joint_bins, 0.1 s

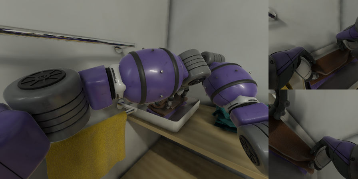R joints 108 18 -23 45 42 -76 -40, 745 -233 1219, 36 -18 -91, 75 64 17, 29, tips 15 25 125, 25 69 126, 7 69 126, -10 42 63. L joints 131 -7 -88 65 55 -96 113, 611 -116 1219, 37 -18 -91, -75 -64 -18, 32, tips 15 -24 125, 24 -71 126, 6 -71 126, -10 -40 62. Torso joints 461. Base. Head 0 15. Camera 166 0 1397, 97 0 -26, 0 -100 0

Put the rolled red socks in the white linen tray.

127 129 128 130 128 127 128 119 128 128 128 128 128 128 128 128 128 128 128 128 128 127 128 127 128 128 128 119 128 128 128 128 128 128 128 128 128 128 128 128 128 128 128 128 128 128
